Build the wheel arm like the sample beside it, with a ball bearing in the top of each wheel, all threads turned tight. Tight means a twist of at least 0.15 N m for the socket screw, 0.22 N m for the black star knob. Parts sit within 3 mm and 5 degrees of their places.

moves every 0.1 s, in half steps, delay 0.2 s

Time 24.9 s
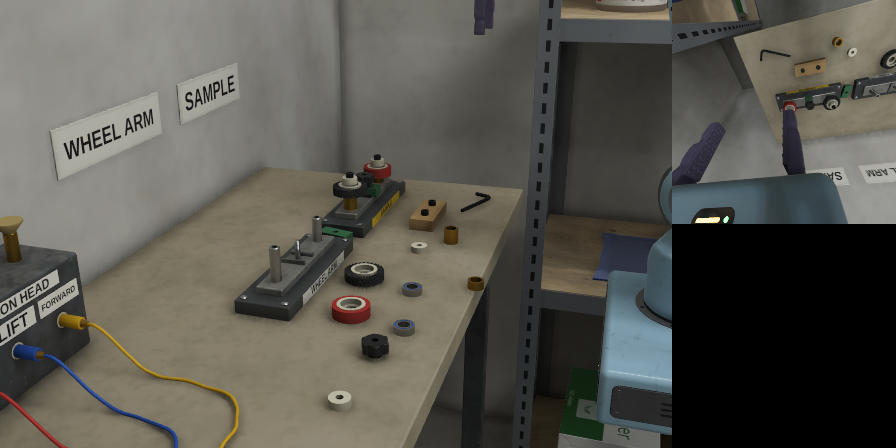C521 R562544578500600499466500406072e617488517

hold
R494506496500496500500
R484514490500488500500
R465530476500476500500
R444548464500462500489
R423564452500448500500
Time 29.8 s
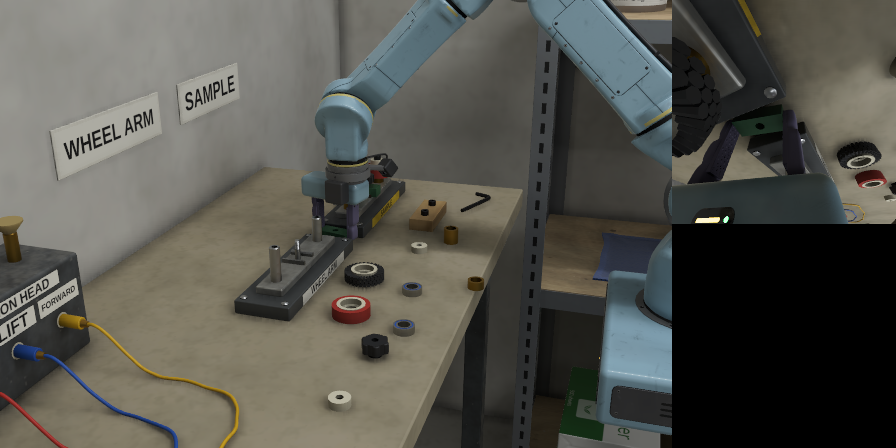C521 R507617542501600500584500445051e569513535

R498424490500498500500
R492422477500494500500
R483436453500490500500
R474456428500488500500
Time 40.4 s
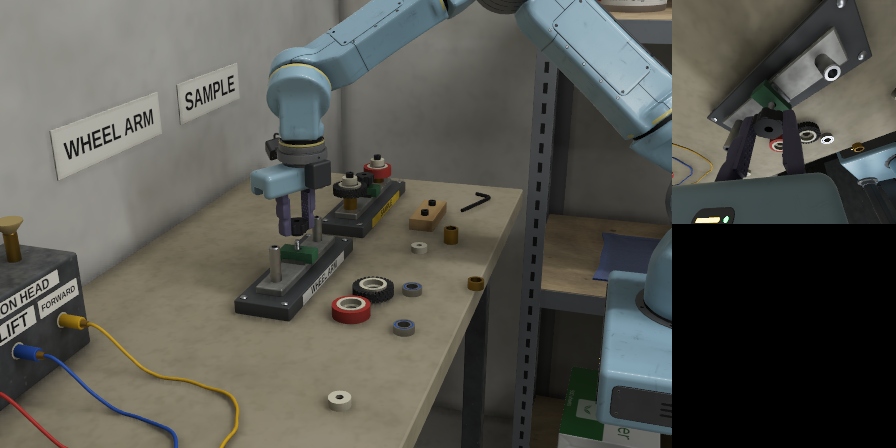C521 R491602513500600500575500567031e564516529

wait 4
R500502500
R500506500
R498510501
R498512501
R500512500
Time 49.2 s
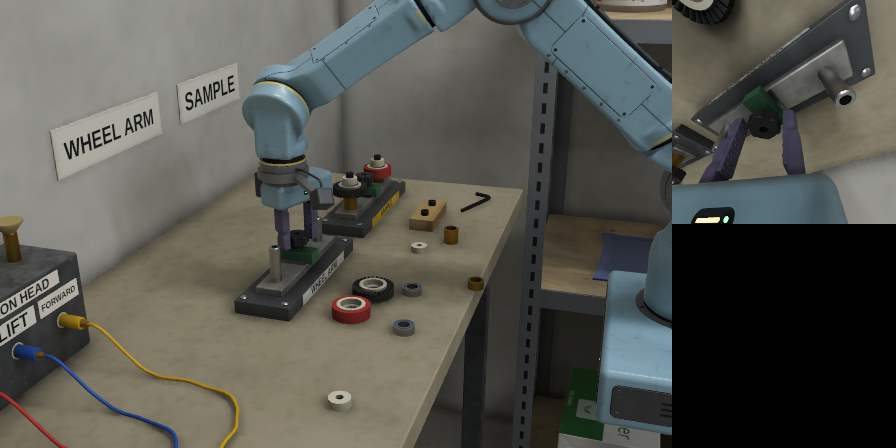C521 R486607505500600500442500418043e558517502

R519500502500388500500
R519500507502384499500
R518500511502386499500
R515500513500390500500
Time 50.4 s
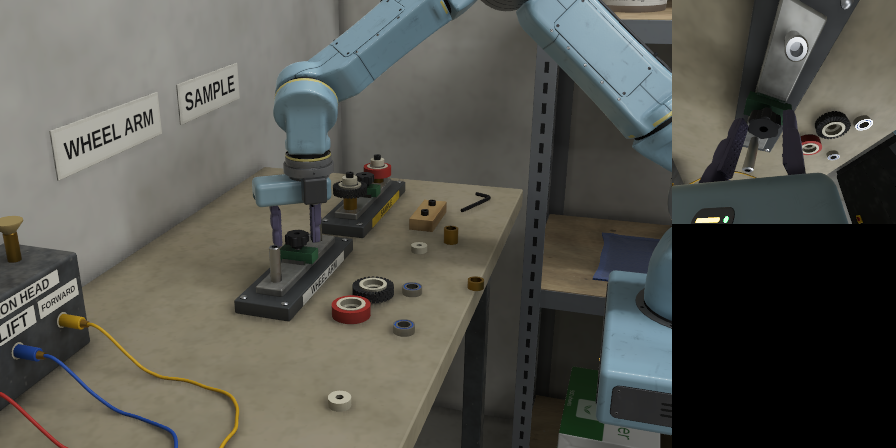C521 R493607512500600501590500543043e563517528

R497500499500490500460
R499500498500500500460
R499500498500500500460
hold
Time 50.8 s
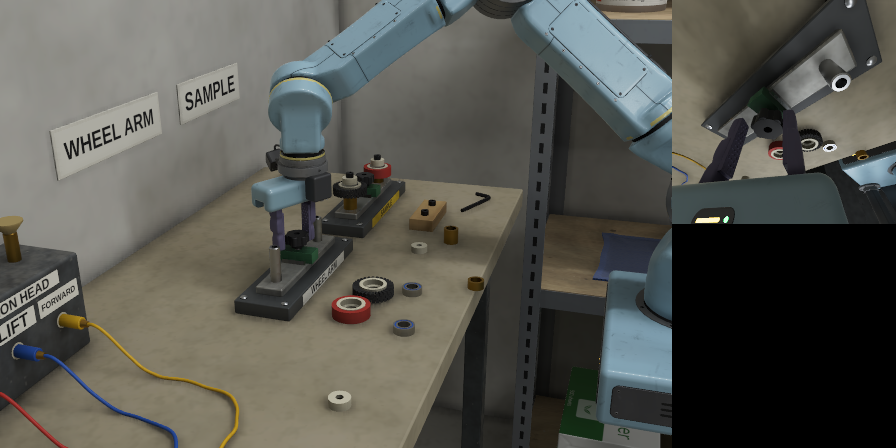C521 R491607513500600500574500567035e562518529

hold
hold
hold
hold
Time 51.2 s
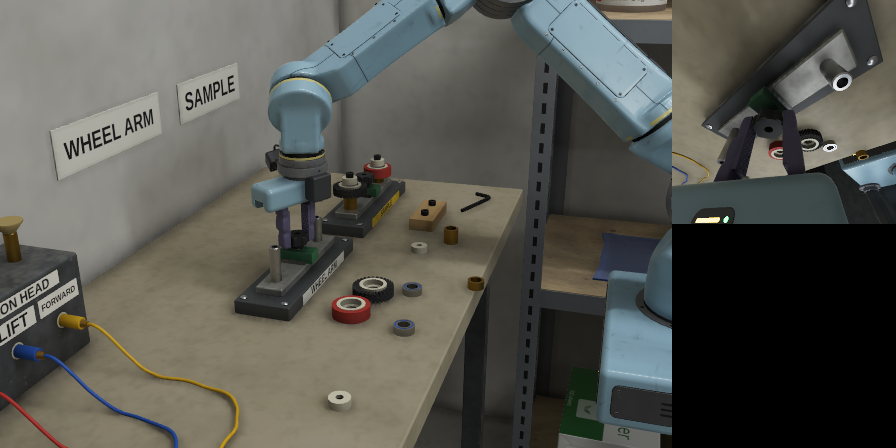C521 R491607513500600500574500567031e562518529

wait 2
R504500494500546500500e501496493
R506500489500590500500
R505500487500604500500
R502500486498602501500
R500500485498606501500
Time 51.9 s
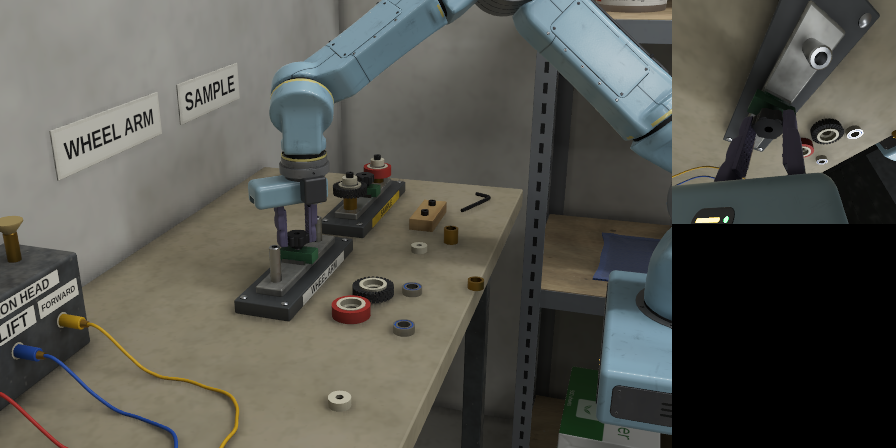C521 R492607511500600501598500521031e562516525

R495500485500610500500
R493500485500608500500
R490500487498608501500
R489500490498610501500
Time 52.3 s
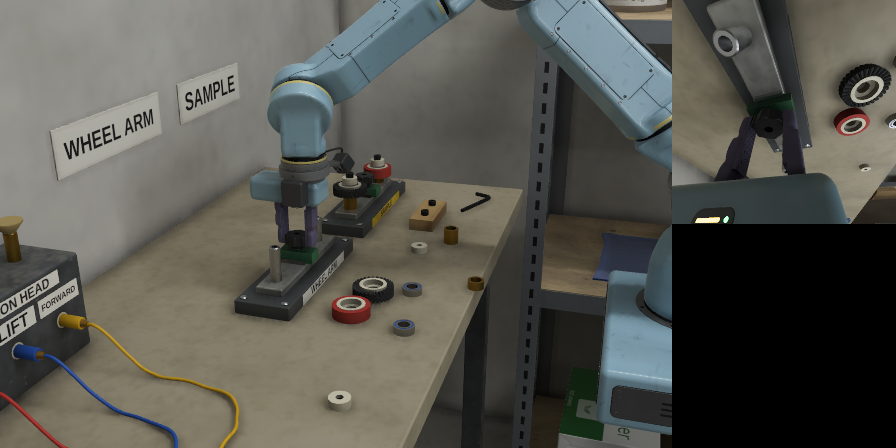C521 R492607508501600501582500443031e562515517

R486500493500612500500
R485500496500616500500
R484500499500616500500
R486500502500614500500
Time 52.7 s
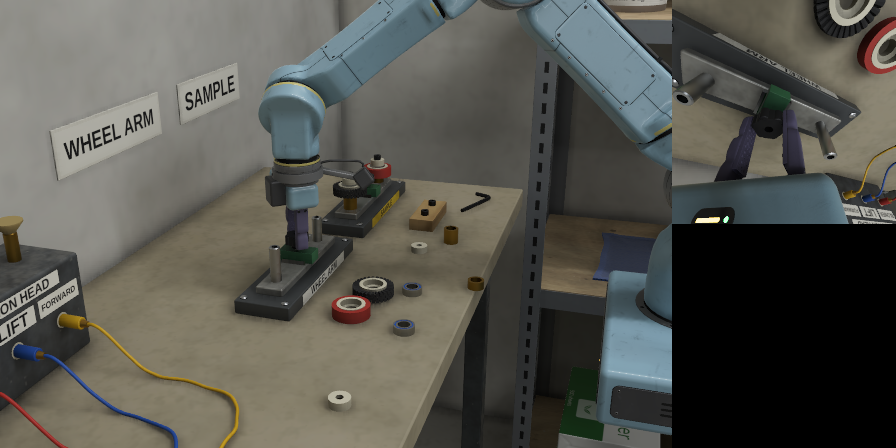C521 R489607506501600500511500401031e560515509

R485500505498616501500
R486500508498614501500
R490500511500614500500
R491500515500616500500
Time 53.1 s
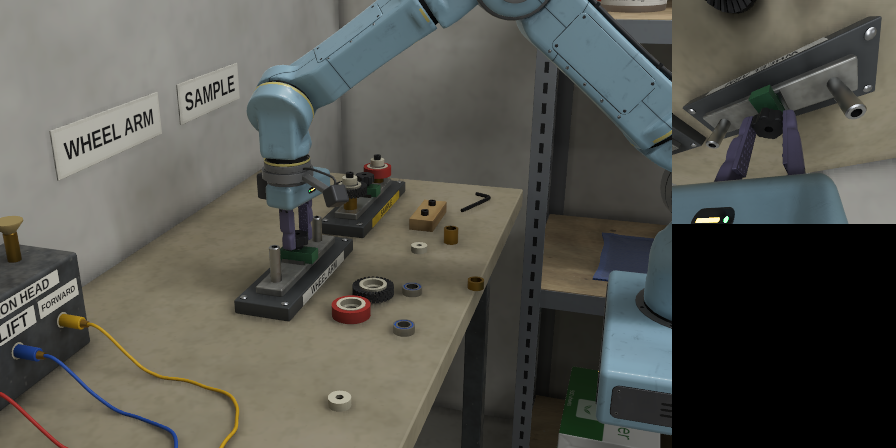C521 R486607507501600500431500427031e558517502

R494500516500616500500
R499500516500614500500
R501500517501616502500
R505500515500616500500
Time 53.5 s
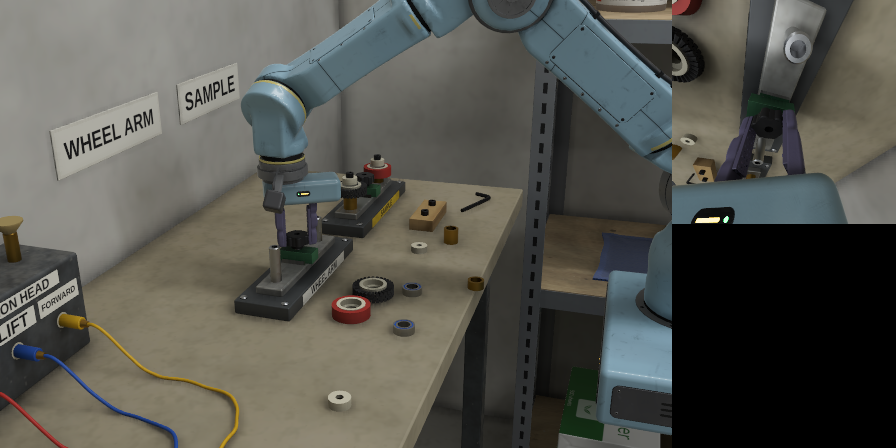C521 R485607510500600499400500506031e556519495

R508500514500614500500
R511500510500612500500
R513500509500614500500
R511500506500594500500
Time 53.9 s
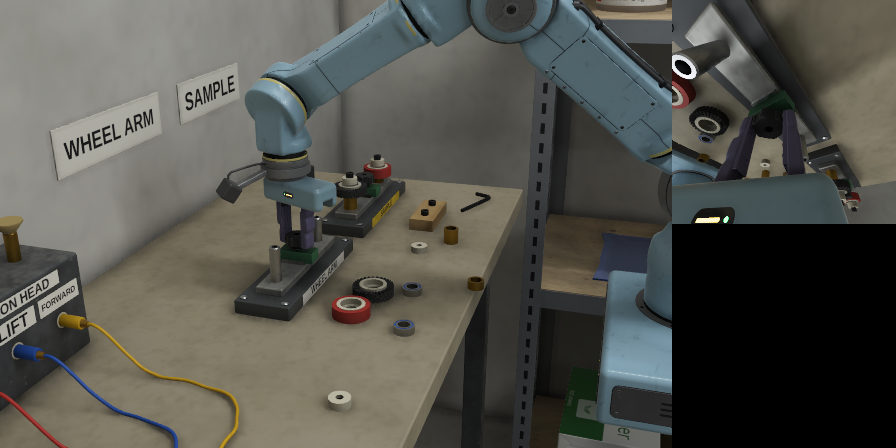C521 R486607513500600500432500573031e556520490

R507500501500548500500
R502500499500512500512
hold
hold
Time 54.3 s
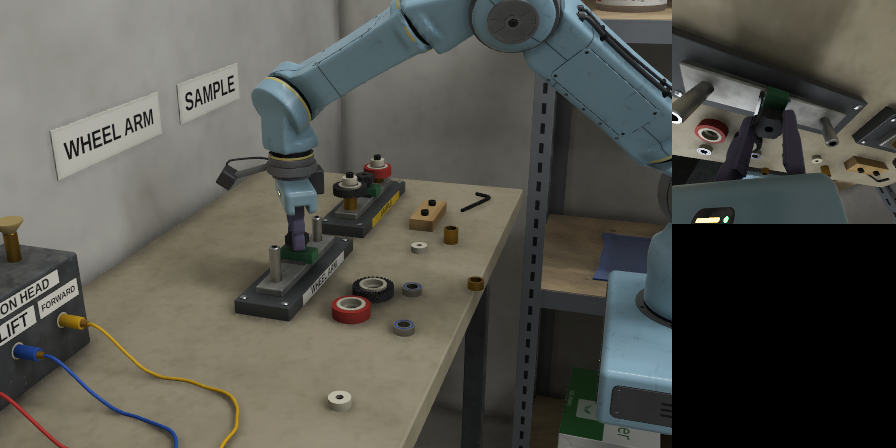C521 R487607514500600500480500598034e555521484

hold
R497500499500478500500
R489500501500432500500
R482500499500398500500
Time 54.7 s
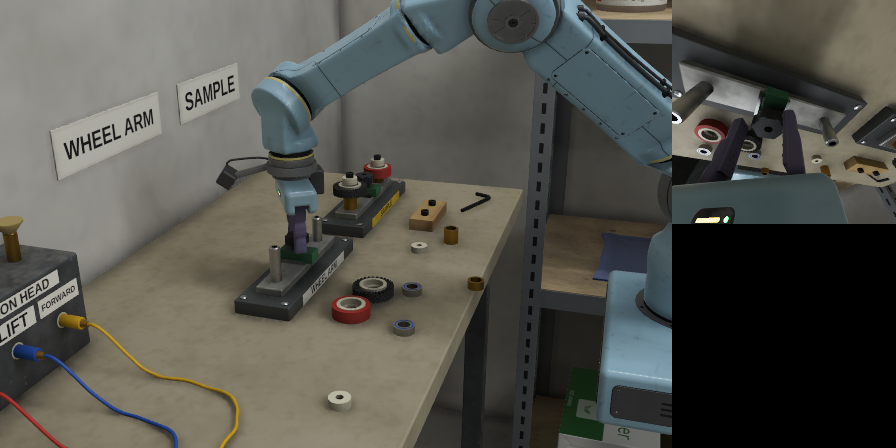C521 R487607514500600500473500596043e555521484

R481500493500386500500
R487500486500384500500
R492500482500386500500
R496498482500386500500
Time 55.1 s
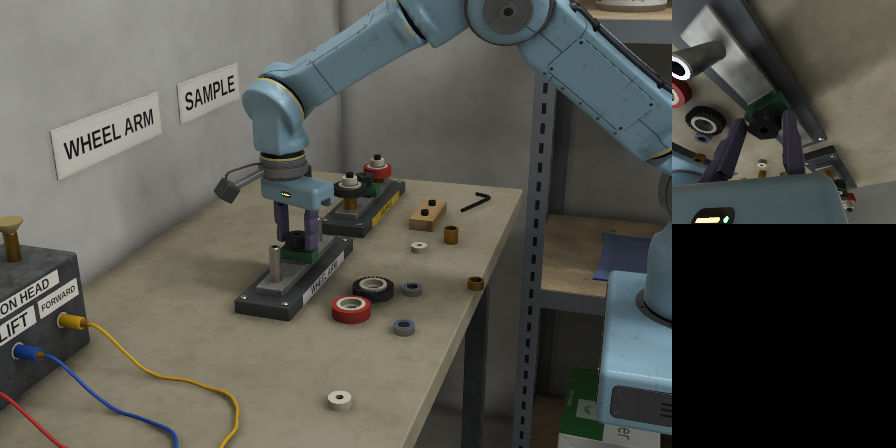C521 R484607512500600500411500546043e555520492

R500498480500386500500
R506500480500384500500
R510502482500386500500
R512500483500386500500
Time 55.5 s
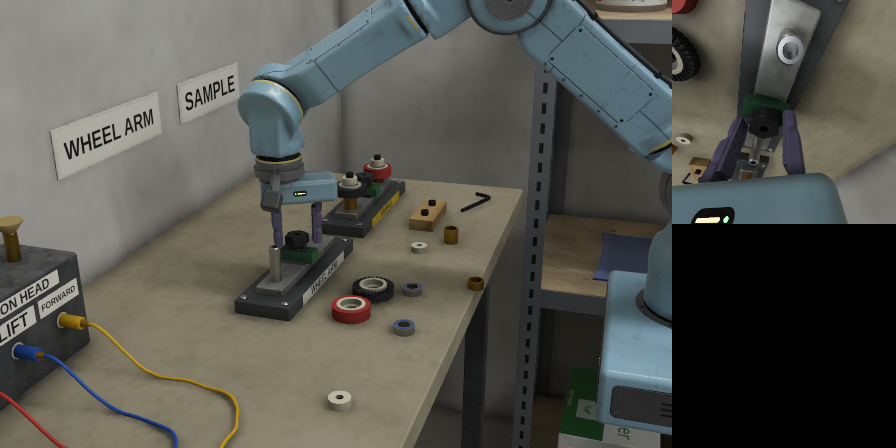C521 R484607508500600499408500462043e556518499

R516500486500386500500
R518500492503386501500
R520500495503386501500
R520500500500386500500
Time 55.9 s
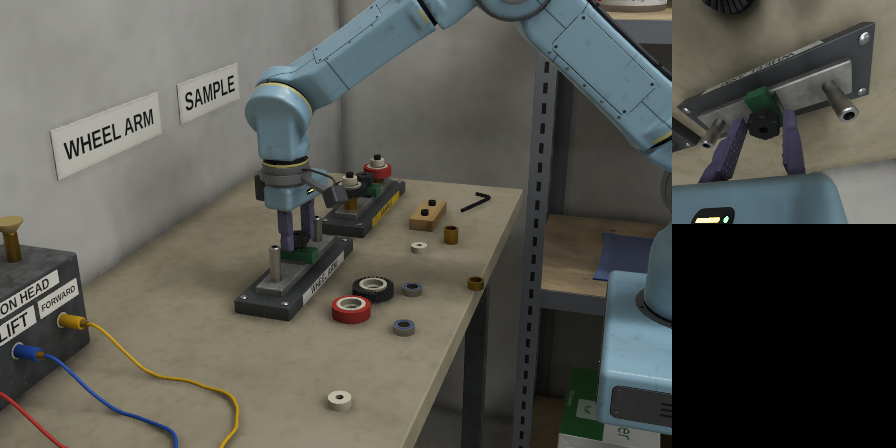C521 R487607505500600500470500405043e558516505

R520500504499386498500
R519500509500386500500
R516500510500390500500
R514500516502390499500
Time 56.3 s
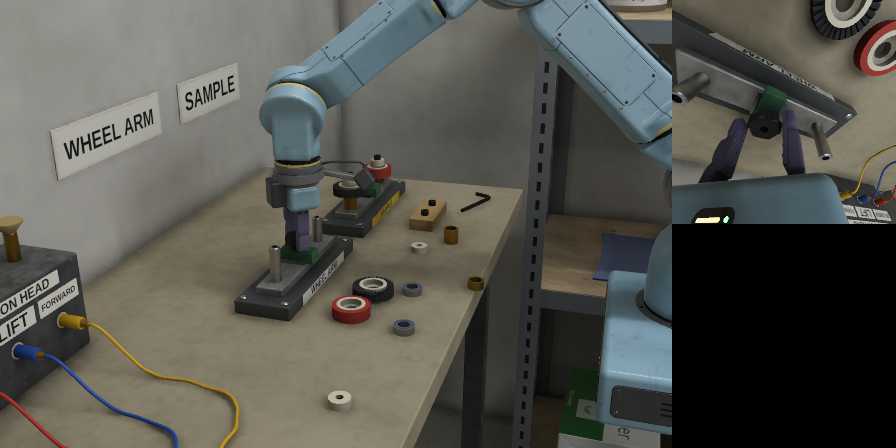C521 R491607505500600500553500415043e561514513

R510500517500392500500
R507500519500390500500
R502502519500392500500
R498502519500394500500
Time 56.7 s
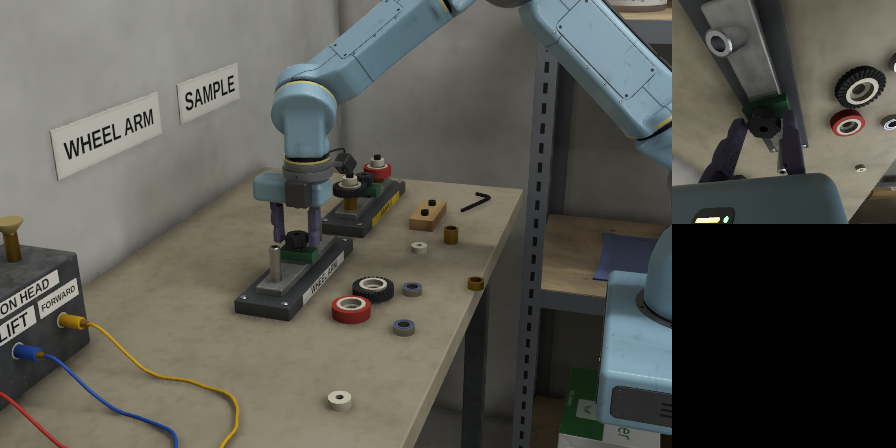C521 R494607509500600500598500482043e563514521

R492500517500398500500
R486500513500400500500
R489500505500430500500
R494498501500472500460
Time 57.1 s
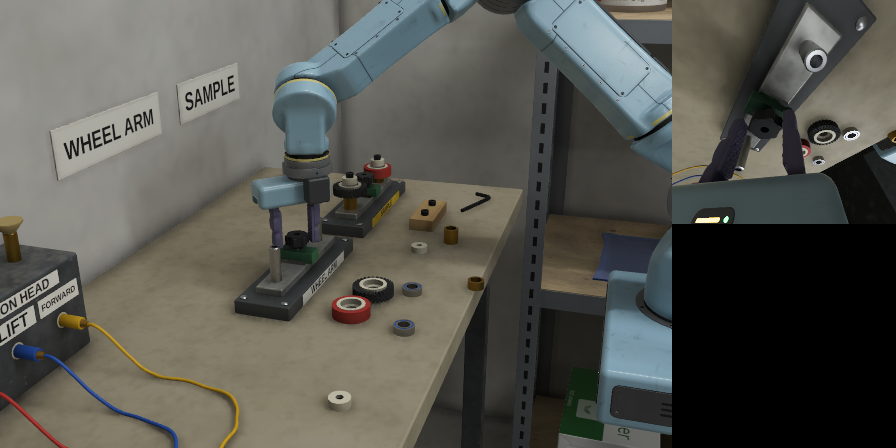C521 R493607512500600500587500549043e563516527

R499500498500496500460
R499502498500500500460
R500502500500500500467
hold
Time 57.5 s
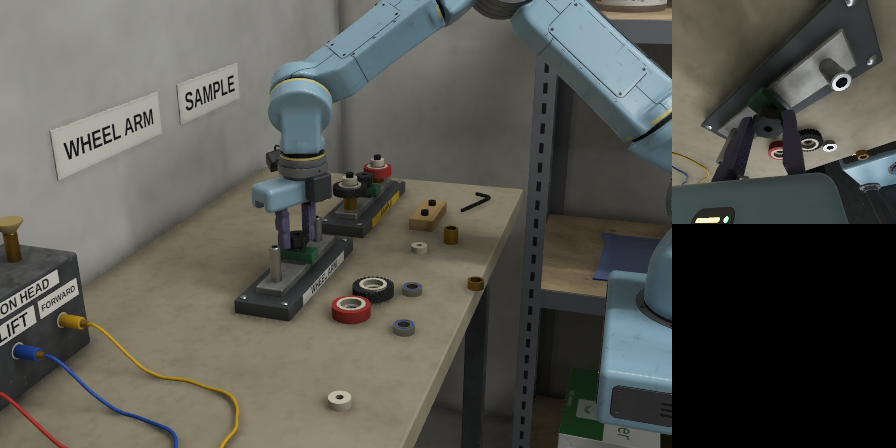C521 R491607513500600500574500567032e562518530

hold
hold
hold
R504502494500544500500
R506502489500588500500
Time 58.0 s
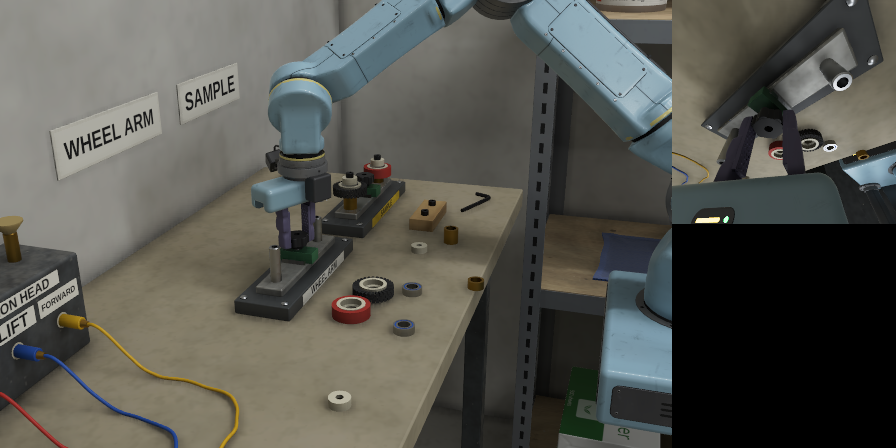C521 R491607513500600500574500567031e562518530

R505502487500604500500
R502502486500606500500
R500502485500606500500e497494470
R496502486498608501500
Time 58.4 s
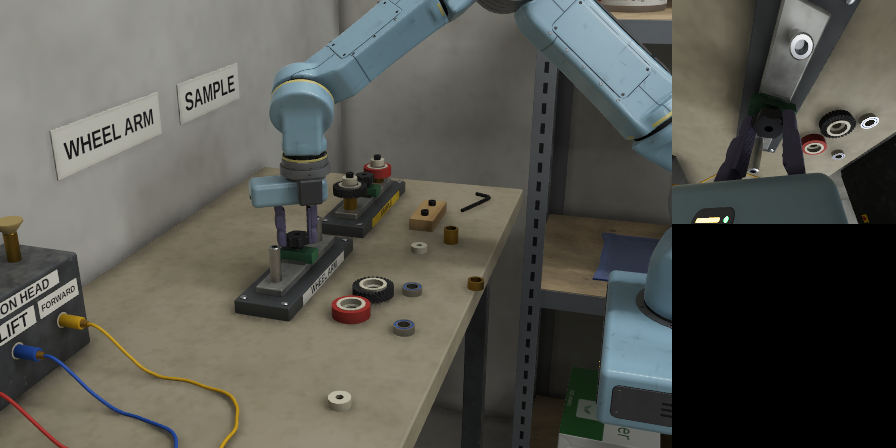C521 R492607510500600501600500501031e562515523

R493502485498608501500
R491500489500608500500
R489500490500612500500
R486500493500614500500
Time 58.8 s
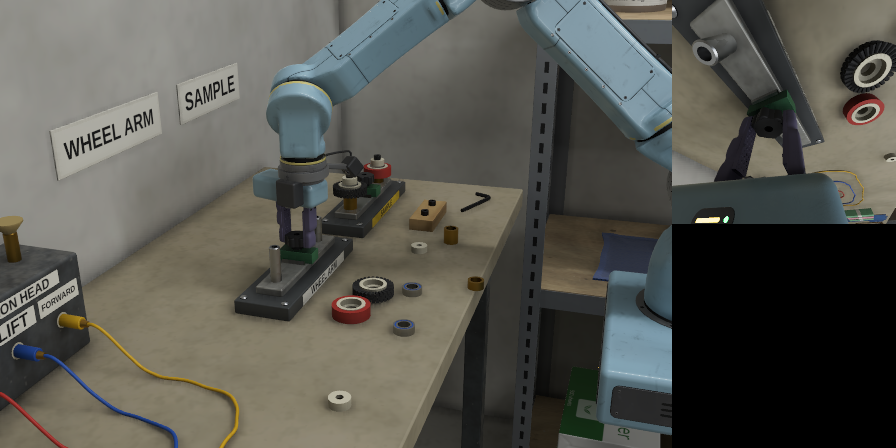C521 R492607507500600500576500435031e562515518

R485500496500612500500
R484500499500614500500
R486500502498616501500
R485500507498614501500
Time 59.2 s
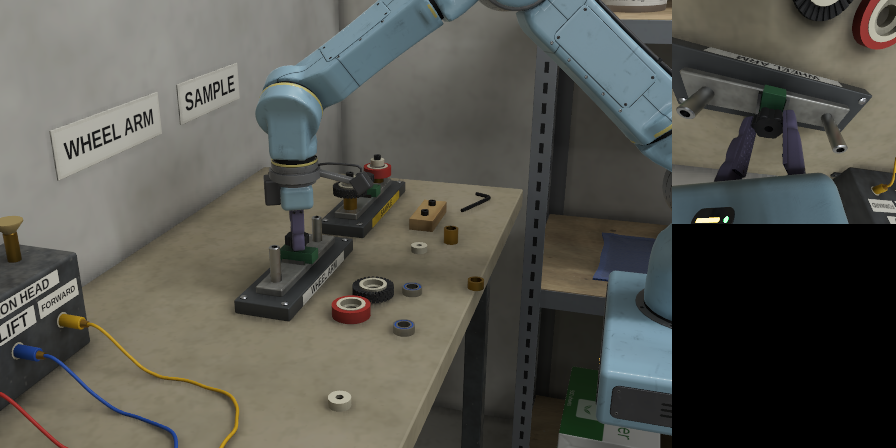C521 R489607506501600500500500400031e560515509

R486500508500616500500
R490502511500614500500
R493502514500614500500
R496502515500614500500
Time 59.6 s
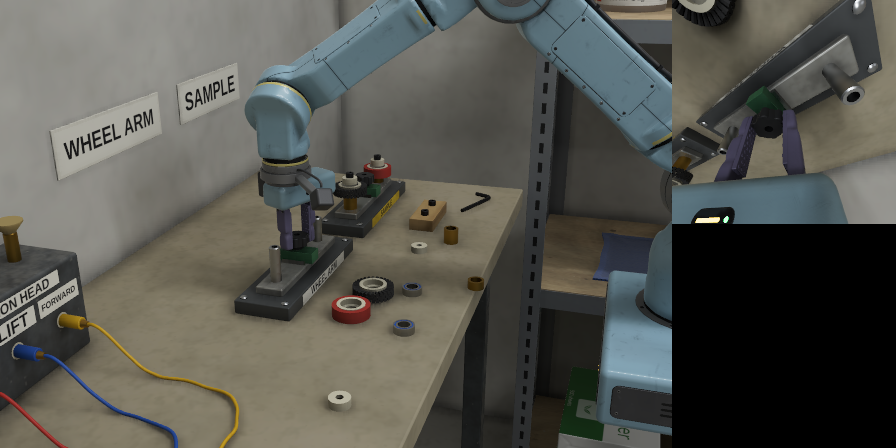C521 R485607507500600500417500444031e557517500

R499502516500614500500
R503502516500614500500
R505502515500614500500
R508502514500616500500
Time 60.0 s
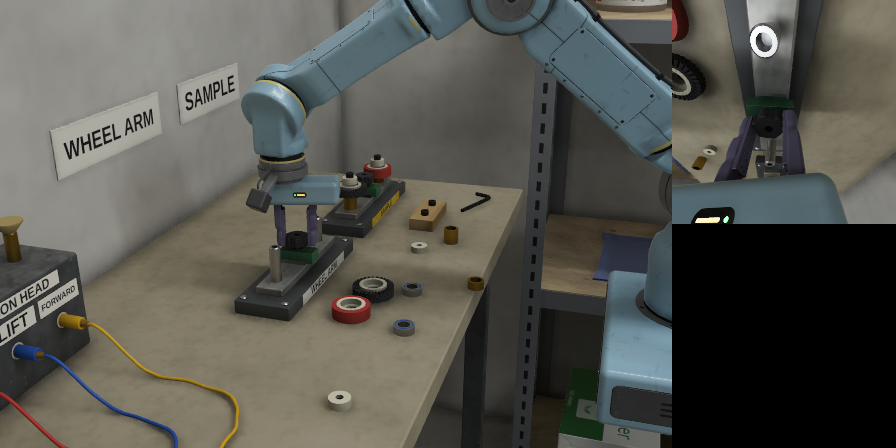C521 R485607510500600499401500517031e556519495

R511502510500614500500
R513502509500614500500
R511502506500592500500
R507502501500548500500
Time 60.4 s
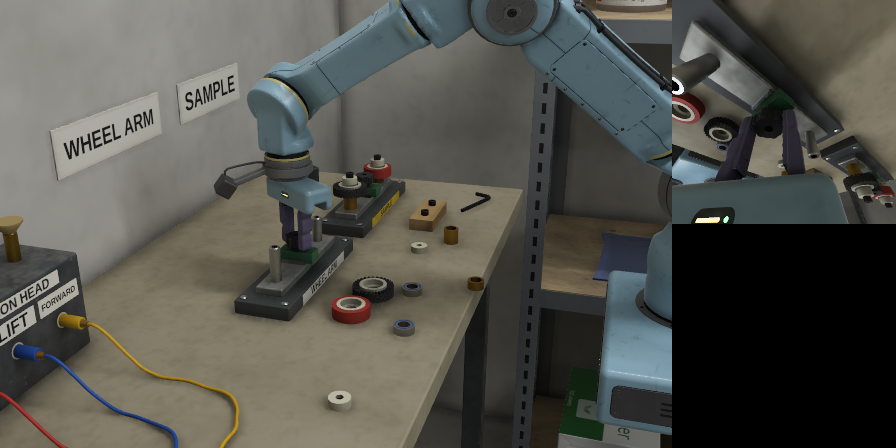C521 R487607513500600500459500591031e556520486

R502500499500512500511
hold
hold
R502500499500500500500
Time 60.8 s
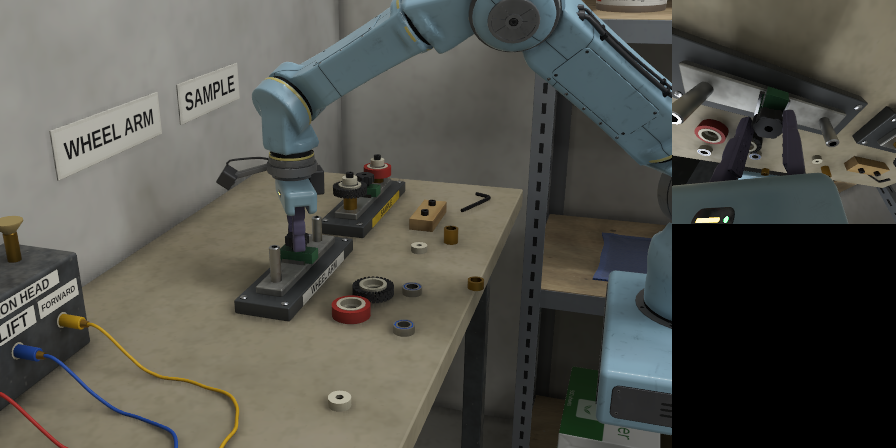C521 R487607514500600500480500598040e556521484

R497502499500478500500
R489502501500432500500
R482500499500398500500
R483498492500384500500
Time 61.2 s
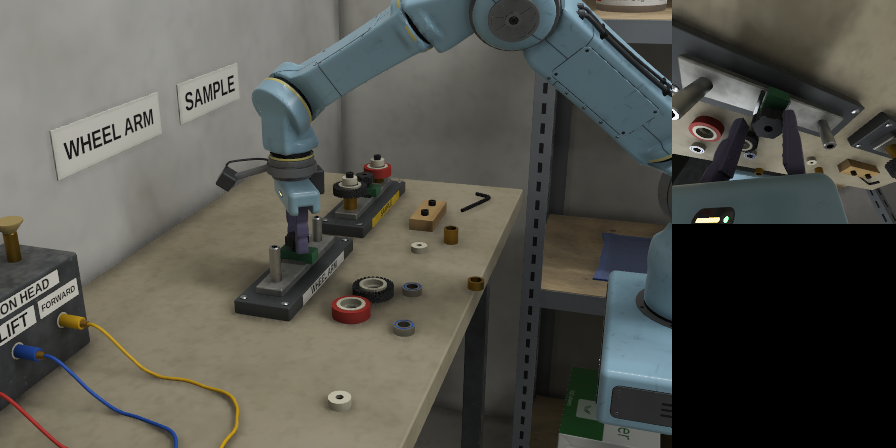C521 R487607514500600500458500591042e555521486

R487500486500386500500
R492500482500386500500
R496500482502386499500
R500498480502386499500
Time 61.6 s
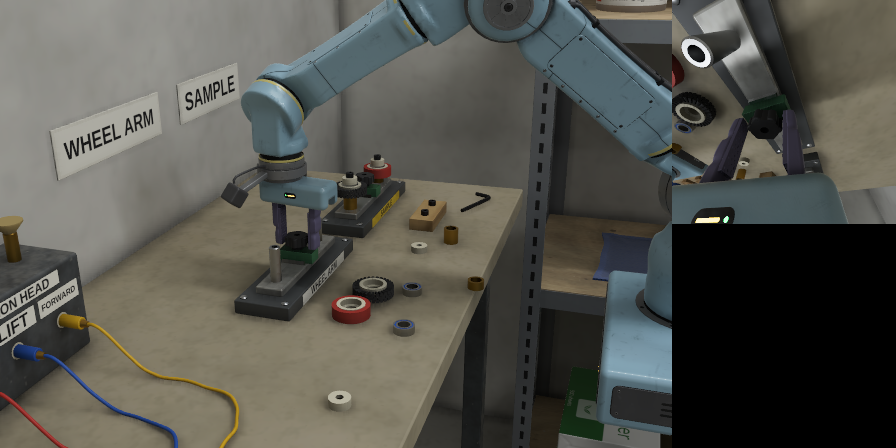C521 R484607511500600499403500526042e555520494

R504500480500386500500
R509500481500384500500
R512500483500388500500
R516500486500386500500
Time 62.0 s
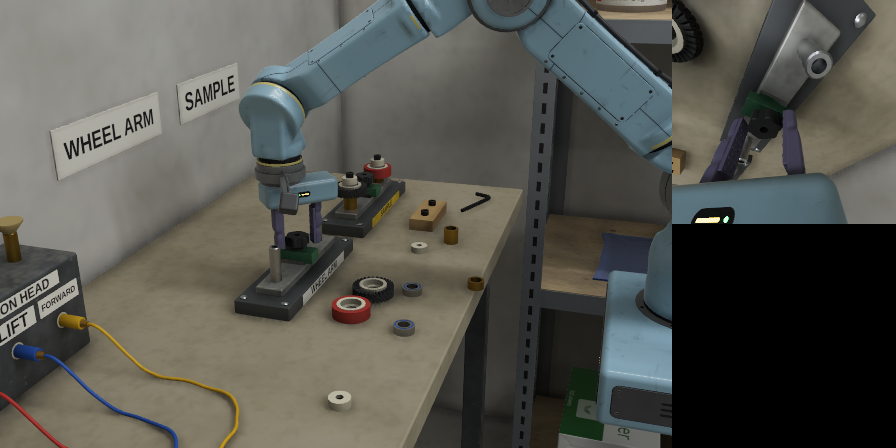C521 R484607507500600500418500443042e556518500

R518500492500386500500
R520500495502384499500
R520500500502386499500
R520500504500388500500
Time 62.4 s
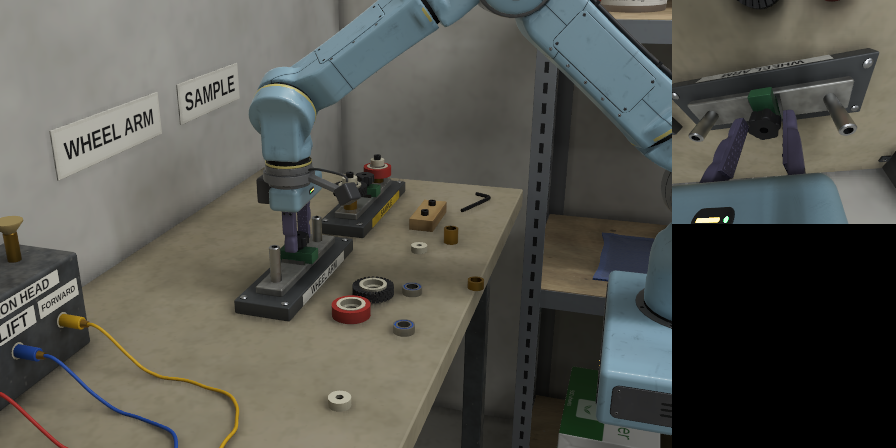C521 R488607505501600500492500400042e559516507

R518500510500386500500
R517500512500386500500
R513500514500390500500
R510500517500390500500
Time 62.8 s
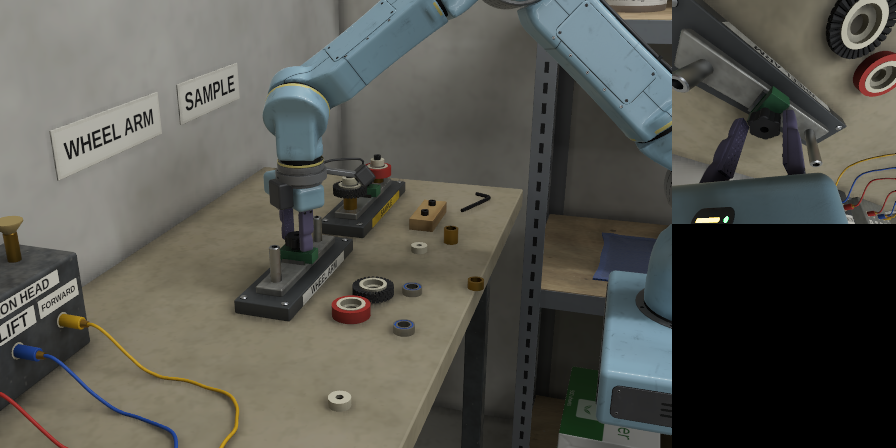C521 R492607506501600500562500421042e561514513

R507502519500390500500
R502502519500394500500
R499500518500396500500
R493500514500400500500
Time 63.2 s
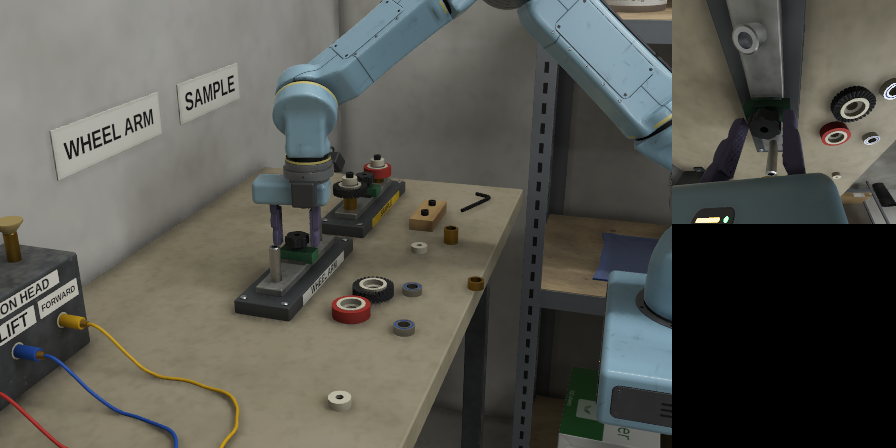C521 R494607510500600500600500503042e563515524

R488500512500402500500
R488500508500430500500
R493500503500470500460
R499500498500494500460
